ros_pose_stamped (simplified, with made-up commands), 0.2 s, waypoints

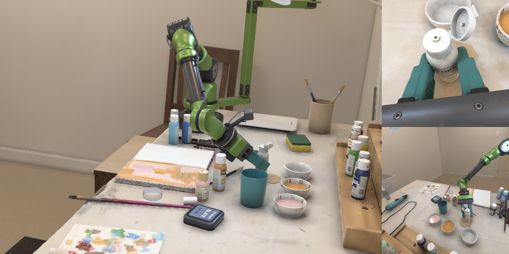R 465 -87 45, 23 78 -59, 96 -29 -1, 33. Camera 1406 -894 527, -81 49 -30, 50 86 5
pose: {position: {x: 0.4647, y: -0.0873, z: 0.0449}, orientation: {x: -0.716, y: -0.530, z: -0.363, w: 0.273}}
gripper: {position: 0.0330}

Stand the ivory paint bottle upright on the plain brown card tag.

pose: {position: {x: 0.4646, y: -0.0875, z: 0.0437}, orientation: {x: -0.716, y: -0.530, z: -0.363, w: 0.273}}
gripper: {position: 0.0540}
